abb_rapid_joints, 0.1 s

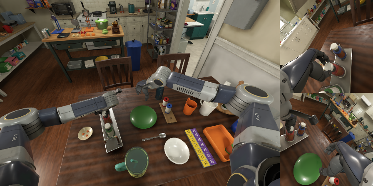R joints 31 83 -90 86 66 -56 28, 572 -52 290, 0 0 -100, 85 53 0, 57, tips 15 11 124, 24 83 126, 6 83 125, -10 40 66, -22 39 60. L joints 30 72 -101 84 39 -95 118, 536 201 180, 1 0 -100, -52 -86 0, 23, tips 14 -27 124, 26 -65 125, 5 -64 126, -11 -43 56, -22 -42 51. Torso joints 665. Base. Camera 115 -5 778, 70 -5 -71, -7 -100 0
T_ROB_R: MoveAbsJ [31.1,83.0,-90.0,85.9,66.3,-56.0,28.2], vmax, fine, tool0;
T_ROB_R: g_MoveTo 56.5;
T_ROB_R: Set_thumb [15.2,11.1,124.4];
T_ROB_R: Set_index [24.0,82.6,125.6];
T_ROB_R: Set_middle [6.5,82.6,125.4];
T_ROB_R: Set_ring [-9.8,40.5,66.0];
T_ROB_R: Set_little [-21.6,38.9,59.9];
T_ROB_L: MoveAbsJ [30.0,71.7,-100.6,83.8,39.4,-95.0,118.3], vmax, fine, tool0;
T_ROB_L: g_MoveTo 22.6;
T_ROB_L: Set_thumb [14.3,-26.6,124.1];
T_ROB_L: Set_index [26.4,-64.6,125.4];
T_ROB_L: Set_middle [4.8,-64.0,125.5];
T_ROB_L: Set_ring [-10.5,-43.2,55.7];
T_ROB_L: Set_little [-21.9,-41.6,50.7];
Set_torso [664.9];
Set_base [0.0,0.0,0.0];

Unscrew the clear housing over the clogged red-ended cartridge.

T_ROB_R: MoveAbsJ [31.1,82.9,-90.0,86.0,66.2,-56.0,28.3], vmax, fine, tool0;
T_ROB_R: Set_thumb [15.3,11.2,124.5];
T_ROB_R: Set_index [23.7,83.6,125.5];
T_ROB_R: Set_middle [6.5,82.7,125.4];
T_ROB_R: Set_ring [-9.8,40.1,65.6];
T_ROB_R: Set_little [-21.5,38.9,60.0];
T_ROB_L: MoveAbsJ [24.5,70.1,-95.6,75.4,43.2,-103.3,127.9], vmax, fine, tool0;
T_ROB_L: g_MoveTo 7.1;
T_ROB_L: Set_thumb [21.3,-68.2,103.9];
T_ROB_L: Set_index [20.0,-42.2,116.4];
T_ROB_L: Set_middle [5.2,-43.6,115.2];
T_ROB_L: Set_ring [-10.7,-43.6,55.4];
T_ROB_L: Set_little [-21.5,-41.5,50.7];
Set_base [0.3,-0.1,0.0];
